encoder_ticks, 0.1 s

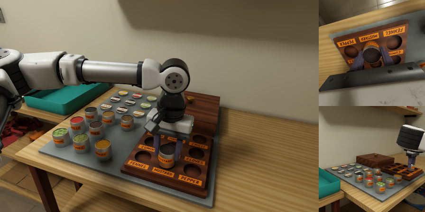R joints -42 100 84 120 78 91 105, 634 -132 941, 0 0 -100, 5 100 0, 47. Torso joints 609. Base. Camera 242 -204 1302, 85 22 -48, 28 -96 5
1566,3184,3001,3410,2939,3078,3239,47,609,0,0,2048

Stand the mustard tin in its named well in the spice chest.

1569,3182,3005,3405,2942,3077,3241,30,609,0,0,2048
